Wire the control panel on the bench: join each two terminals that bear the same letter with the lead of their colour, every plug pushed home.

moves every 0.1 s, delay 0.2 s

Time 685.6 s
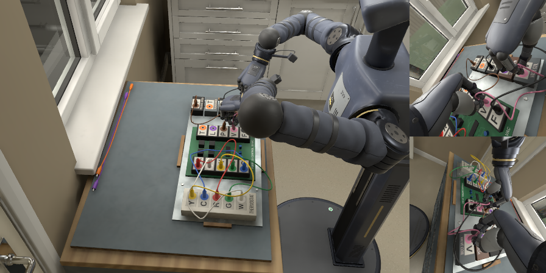C546 R542725511499600500443500418000t515539624i524554625m506552624r490540560l479540554e599695595 L525725484499600500577501437000t515461624i523450625m507446626r490460561l479460556e530640397

R501501502 L504502500
R502502502r499501499 L505503500m499506497r500499498l500499498
R502504502 L505505500
R502505502r500501500 L504506500
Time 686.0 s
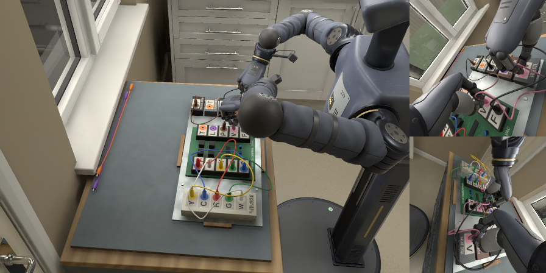C546 R542725511499600500444500417000t515539624i524554626m506552624r490541558l478541552e599694596 L525725484499600500578501437000t515460624i523450625m507446626r490459558l479460553e530640397

R501506502l500500501 L502507499r499499499l500499499
Rr500500501 L501507499
hold
hold
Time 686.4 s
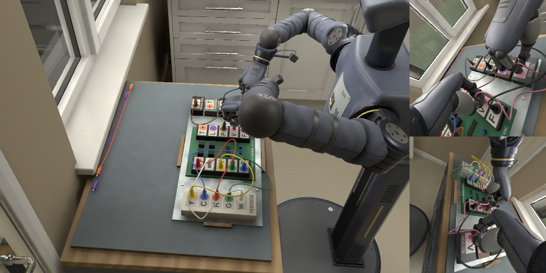C546 R543725511499600500444499417000t515539624i524554626m506551624r490542558l478541553e600693596 L526725484499600500577501437000t515460624i523450625m506445626r490459557l478459552e530640398

hold
hold
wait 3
R499507502 L501507500t502488496i499505498m500508496r500499500
R498508502r500500501l501499501 L501508500t502484494i498507497m500510495
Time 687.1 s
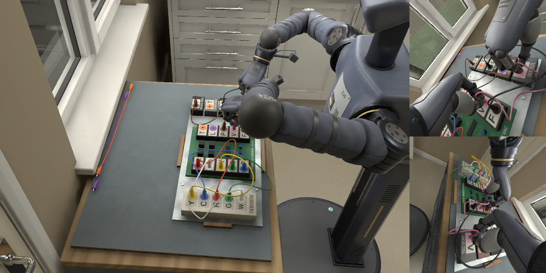C546 R543725511499600500444499417000t515539624i524554626m506551624r490542559l478541553e601693596 L526725484499600500577501437000t514460624i523450625m506445626r490458556l478458551e530640398

R498510502 L501510499
R499512503r500499502l501499501 L501512499t502484494i498507497
R499512503l500500501 L501513499
R500511503 L501511499e496511499
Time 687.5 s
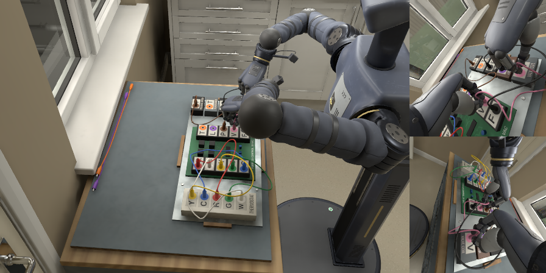C546 R543726511499600500444499417000t515539624i524554625m506551623r490542560l479540554e601694596 L526726484498600500577502437000t514459624i524450625m506444626r490457556l478458551e529641398

Le496512498
L501511500
hold
hold
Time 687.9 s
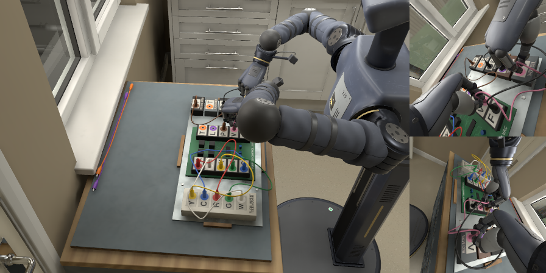C546 R543727512498600499444498417000t515539624i525554625m506551623r490541561l478540555e601693596 L526727484498600501577502437000t514459624i524451624m507444626r490457556l478458551e529643397

R500506502t501505499i499498499m500501501l501500501 L500507500t502487495i498504498m499509496
R500503501t500498500i500503500m500506502r500500502l500500502 L500503500t502497498i499497500m499502498r500500503l501501503
R499501500t500491501i500509500m500512502r500499504l501499503 L499501500t501508500i500487501m500493499r500503505l501503505
R499500500t500489501i500510500m500514502r500499505l501499503 L499499499t501512501i501484501m500491499r500502505l500501504
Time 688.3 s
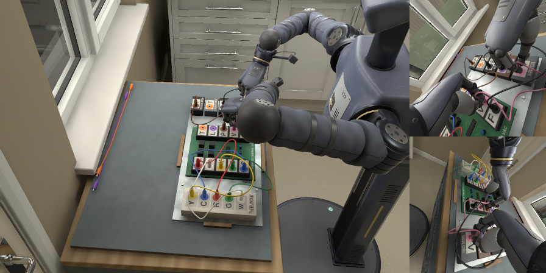C546 R543727512499600500443499417000t515539624i525554625m506551624r490541561l479540556e601693596 L526727484498600500577501437000t514459624i524451624m506444626r490457556l478458551e529643397

R499497500i500509500r500500502 L499497499t501513501i501485501m500490500l500501502
R500495500t500496500i499504500r500500501l500500501 L500496499t500507501i500493500m500492501r500500502l500500502
R500494501l500500501 L499494499i499499500m500493501r500500502
R498494503 L498492497m501494501r500500502l501500502
